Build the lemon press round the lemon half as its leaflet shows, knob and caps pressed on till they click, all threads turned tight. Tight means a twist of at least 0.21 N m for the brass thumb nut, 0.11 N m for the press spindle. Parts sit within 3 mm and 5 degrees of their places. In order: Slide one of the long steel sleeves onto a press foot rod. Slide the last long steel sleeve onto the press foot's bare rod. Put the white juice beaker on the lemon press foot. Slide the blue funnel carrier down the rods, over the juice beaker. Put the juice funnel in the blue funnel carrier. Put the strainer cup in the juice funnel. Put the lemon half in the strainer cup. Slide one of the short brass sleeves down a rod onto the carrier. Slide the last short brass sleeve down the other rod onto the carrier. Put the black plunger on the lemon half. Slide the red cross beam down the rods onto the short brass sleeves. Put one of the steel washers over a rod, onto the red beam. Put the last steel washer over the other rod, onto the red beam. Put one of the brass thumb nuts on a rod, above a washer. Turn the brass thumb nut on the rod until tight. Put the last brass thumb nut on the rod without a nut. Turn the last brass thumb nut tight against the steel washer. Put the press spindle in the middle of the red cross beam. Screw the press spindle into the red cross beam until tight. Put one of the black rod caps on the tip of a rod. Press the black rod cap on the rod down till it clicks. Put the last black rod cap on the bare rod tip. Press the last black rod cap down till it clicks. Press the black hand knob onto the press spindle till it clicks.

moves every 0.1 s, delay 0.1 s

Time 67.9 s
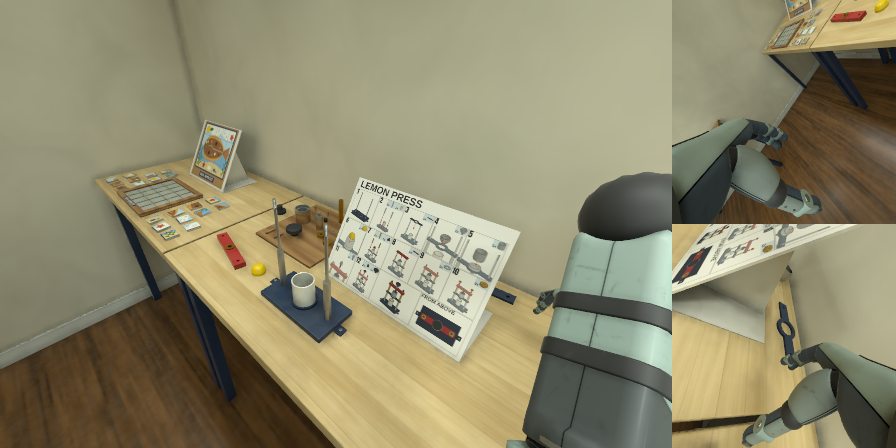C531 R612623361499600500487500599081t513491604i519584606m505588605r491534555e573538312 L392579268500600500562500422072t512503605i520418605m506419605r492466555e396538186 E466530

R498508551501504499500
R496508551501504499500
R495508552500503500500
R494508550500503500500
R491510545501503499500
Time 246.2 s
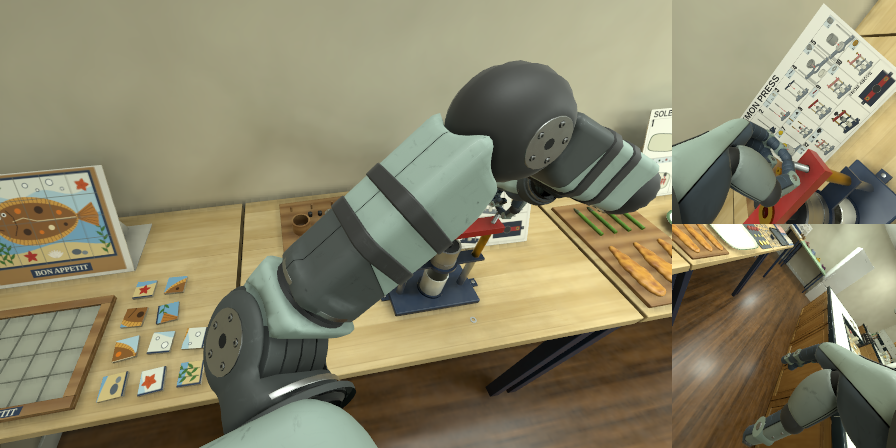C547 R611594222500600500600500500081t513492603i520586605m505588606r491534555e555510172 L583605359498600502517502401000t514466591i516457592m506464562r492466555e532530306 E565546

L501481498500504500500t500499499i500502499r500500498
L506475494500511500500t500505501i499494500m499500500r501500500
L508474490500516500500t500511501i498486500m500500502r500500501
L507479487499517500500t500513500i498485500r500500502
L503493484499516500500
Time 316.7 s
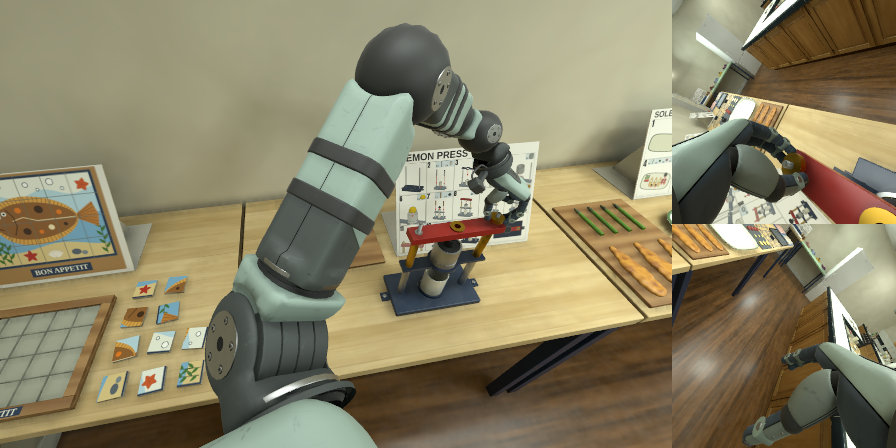C547 R611593222501600500600499500081t513492603i520586605m505588606r491534555e556510172 L585608358500600499412500547021t514480604i520446605m504446605r491465547e515533330 E565546

L500499500500545500500
L499499500500537500500t498481494i499506498r500499499
L499499501501527500500
L499498501501516500500
L499498500500508500500t496482495i498508498
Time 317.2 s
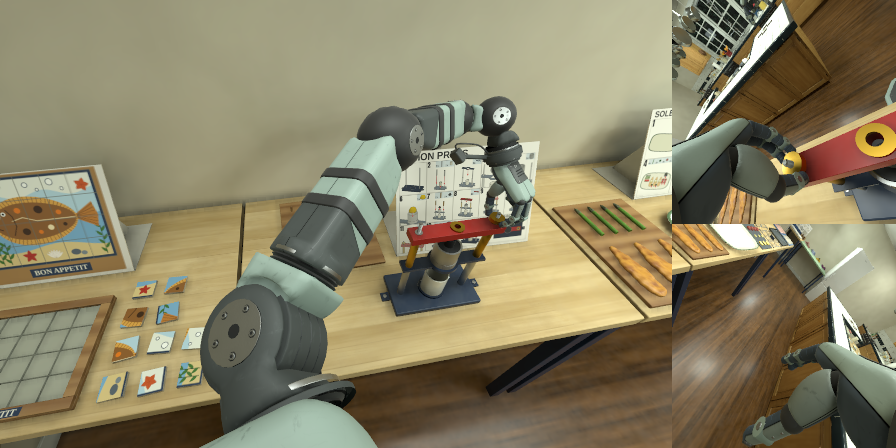C547 R611593222500600500600500500081t513492603i520586605m505588606r491534555e555510172 L584608358500600500447500585021t515479604i520445605m505445605r491464546e518557342 E565546

L499499500
hold
hold
Lt496486495m500507497
L500499500501499500500t498494499i500503499m500503499
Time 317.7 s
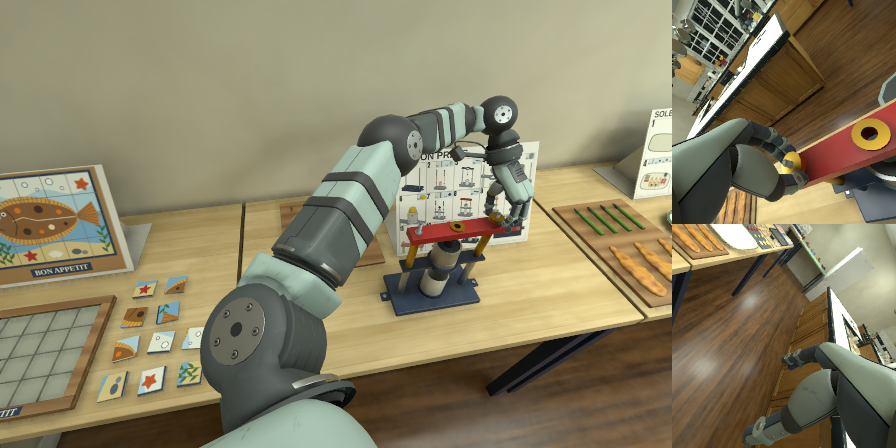C547 R611593222501600500600499500081t513492603i520586605m505588606r491534555e555510172 L584608359500600499449501586021t514478604i519444605m505445605r491464546e518558342 E565546

L500499500501498500500t501500500i500499500m500499500
L499499500501496501500t500501500
L499499500501490501500i500499500
L500499499500483500500t499501500i500499500m500499500
L499499498500473500500t499502500i500498500m500498500e497459484
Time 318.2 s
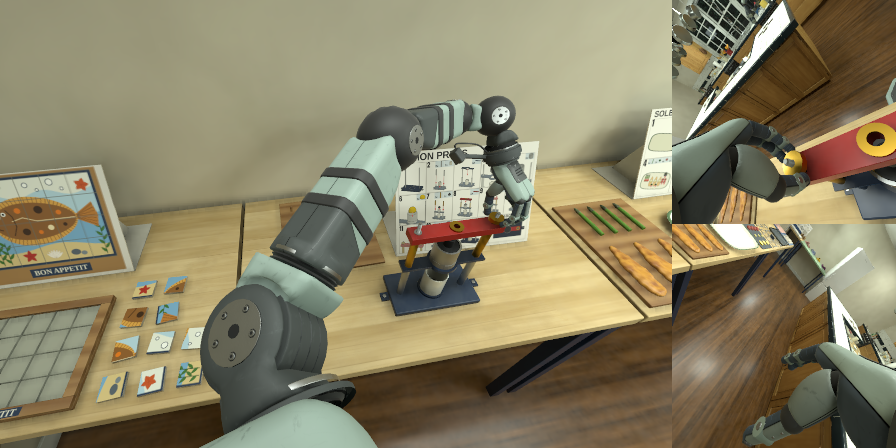C547 R611594222500600500600500500081t513492603i520586605m505588606r491534555e555510172 L584608359500600499436501577026t515481605i520442605m505443605r491464546e516552340 E565546

L499499498500465500500t499505500i499494500m500494500r500501502
L498499499501458500500t499508500i500492500m500492500r500501504e496451469
L498499500501452500500t499506500r500501505
L498499500501450500500t499503500m501496500r500501505
L499500500500451500500r500501504
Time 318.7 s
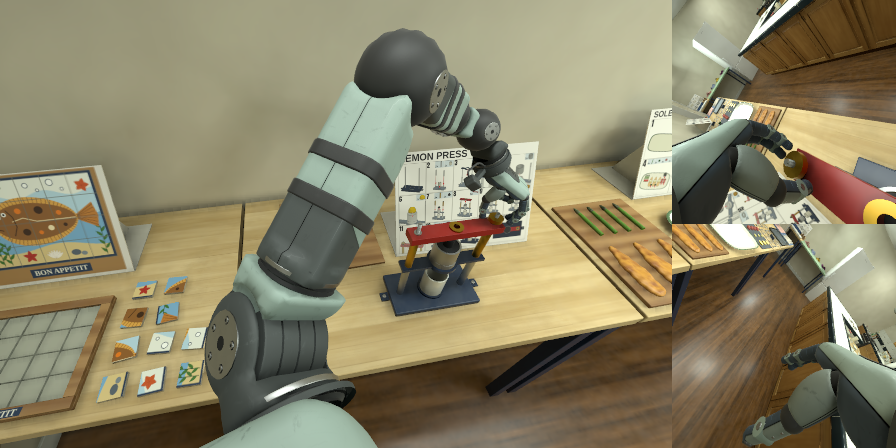C547 R611594222500600500600500500081t513492603i520586605m505588606r491534555e555510172 L584608359500600500400500505041t513488605i520434605m505435605r491465551e515526323 E565546

L499500499500450500500r500501504
L499500499501450501500
L499500498501451501500
L500499497500451500500
L500500498500451500500
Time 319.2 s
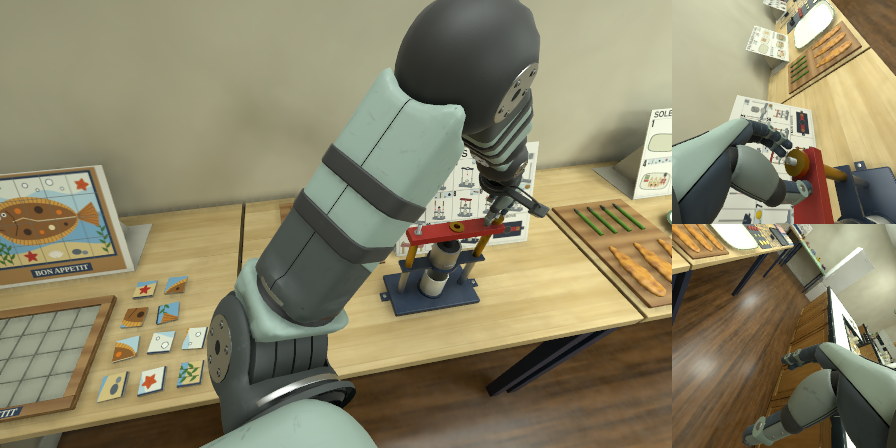C547 R611594222500600500600500500081t513492603i520586605m505588606r491534555e555510172 L583609360500600500446500416041t513488605i520434605m506434605r491466555e523520302 E565546

L500501499500450500500
L500501498500450500500
L500501498500450501500
L500501498500450501500
L499500498500451500500
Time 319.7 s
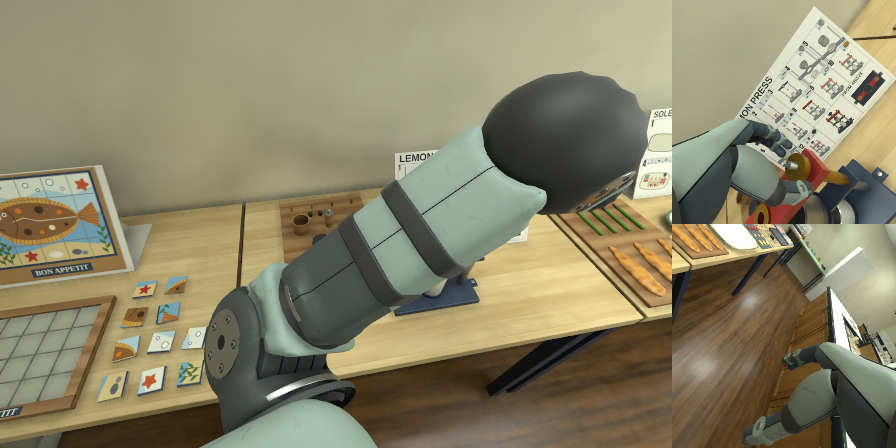C547 R611594222500600500600500500081t513492603i520586605m505588606r491534555e555510172 L583609360500600500539500408041t513488605i520434605m506434605r491466555e538532294 E565546

L499500498500456500500
L499500498500462500500t500499500i500501500m500501500
L499501498500471500500t500495500i500505500m500505500
L498501498500481501500
L497500499500489501500t500495500i500505500m500505500
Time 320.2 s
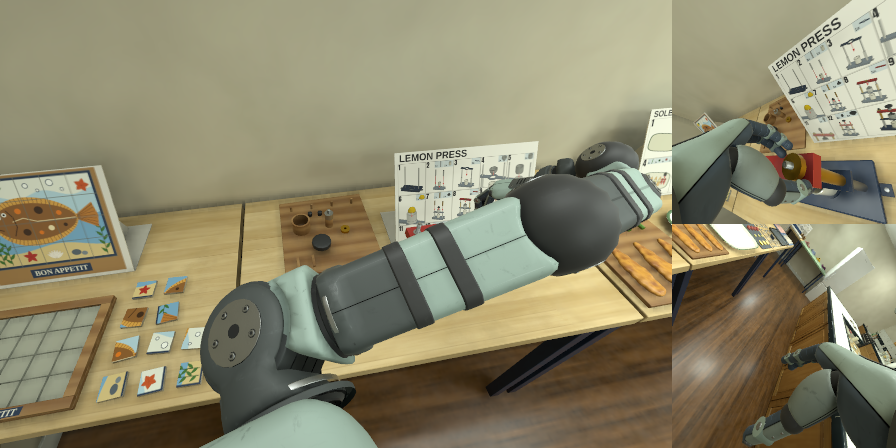C547 R611594222500600500600500500081t513492603i520586605m505588606r491534555e555510172 L583609359500600500582500443035t513485605i520437605m506438605r491466555e548552297 E565546

L498499499500494500500t500495500i500505500m500505500
Lt500495500i500505500m500505500
L498500500499501500500i500505500m500505500
L498500500500504500500i500505500m500505500
L497499500500507500500t499500500i500506500m500501500
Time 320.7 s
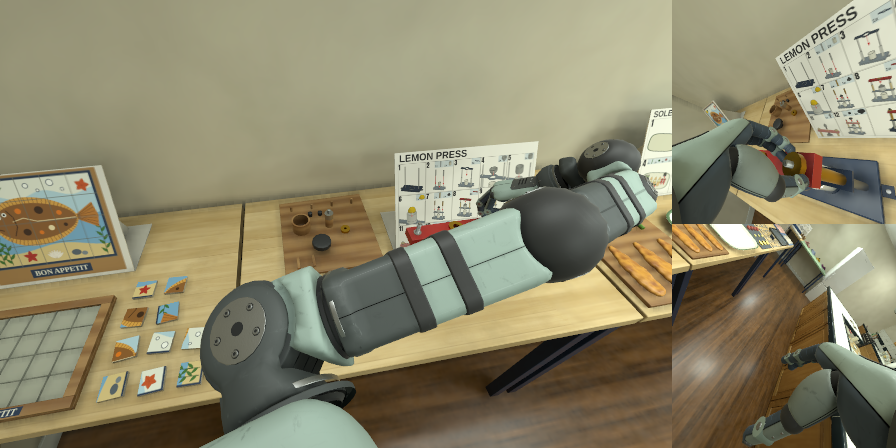C547 R611594222500600500600500500081t513492603i520586605m505588606r491534555e555510172 L583609359500600500583500444025t513481605i520444606m505444606r491466555e549553297 E565546

L498499500500516500500t500496499i500502499m500501499
L498500501500525500500t500487497i499504498m500504498r500500499
L498500501500536500500t501480494i499507497m499508497r500500498
L498499501499544500500t501482495i499506498m500506498e474456496
L498499501499547499500t501481495i499507498m500506498r500500498
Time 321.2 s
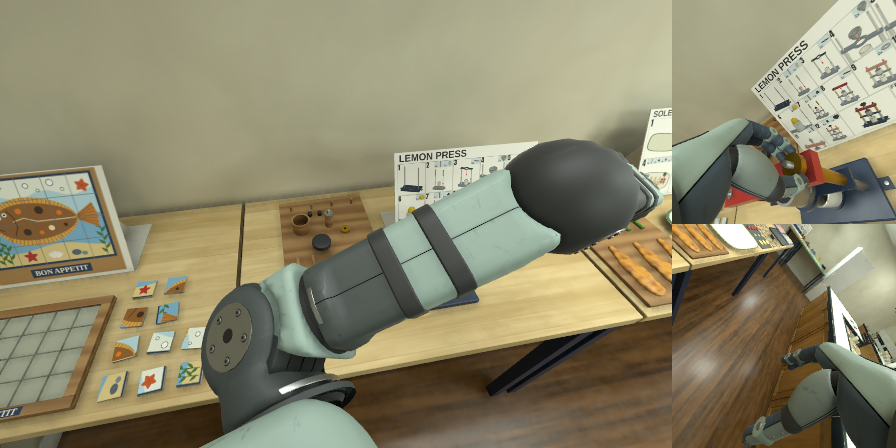C547 R611594222500600500600500500081t513492603i520586605m505588606r491534555e555510172 L583609360499600500533500406022t513479604i520445605m505445605r491466553e540535295 E565546

L498499501500548499500t501480494i499509498m500507497r500500498
L498499501500549499500m500508497r500500498
L499499501500548499500t501480494r500500498
L499499501500548500500i498510497r500500498
L499499501500549500500
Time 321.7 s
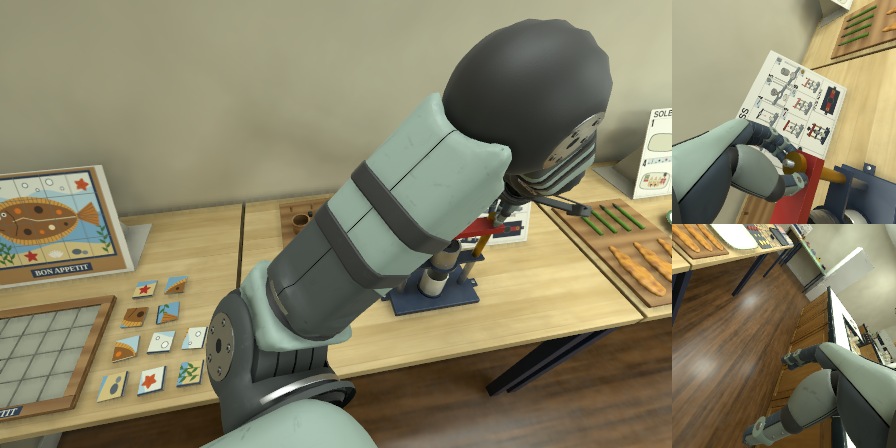C547 R611594222500600500600500500081t513492603i520586605m505588606r491534555e555510172 L583609359500600500452500412022t513479604i520444605m506445605r491466551e525520300 E565546

L499500501499549500500m499508497r500499498
L499499501499548500500
L499499501500548500500
L499499500500549500500r500499498
L499499500500549500500
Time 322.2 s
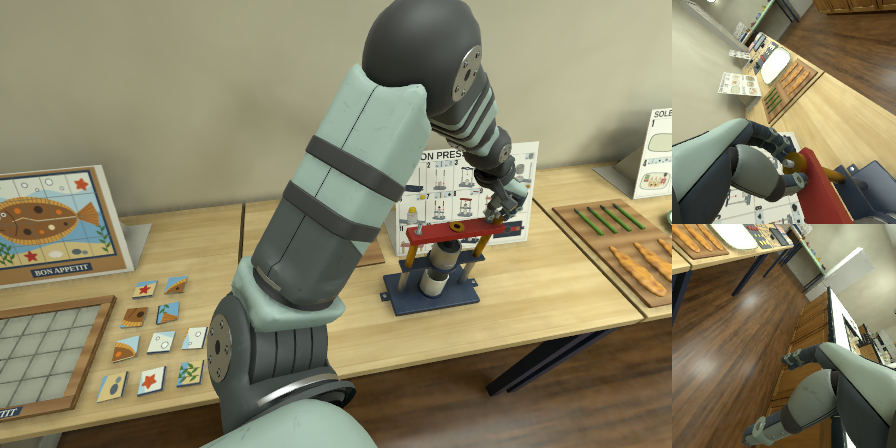C547 R611594222500600500600500500081t513492603i520586605m505588606r491534555e555510172 L584609359500600500400500496022t514479604i520444605m505445605r491464548e514523319 E565546

L500499500500549500500
L500499499499549500500
L500499498499548500500
L499499499500543500500
L499499499501535500500
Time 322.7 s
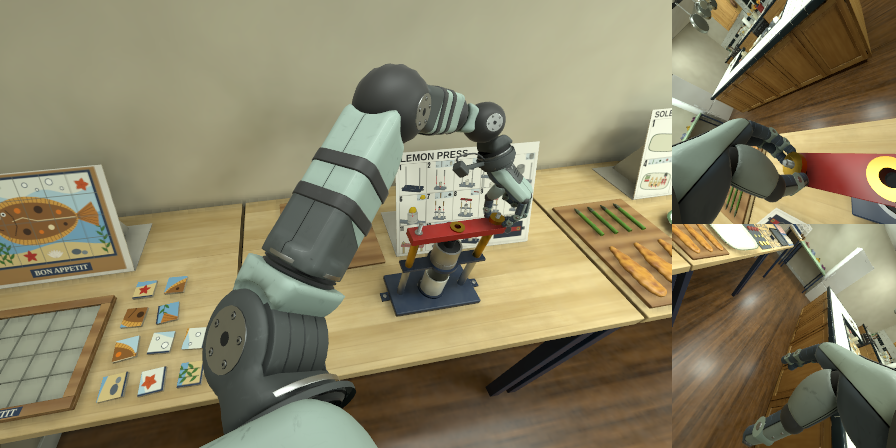C547 R611594222501600500600499500081t513492603i520586605m505588606r491534555e555510171 L585608358501600499428501570021t514479605i520445605m505446605r491464547e516546338 E565546

L498499499501524501500t499480493
L498499499500514501500
L498499500500507500500
hold
Lt498482494
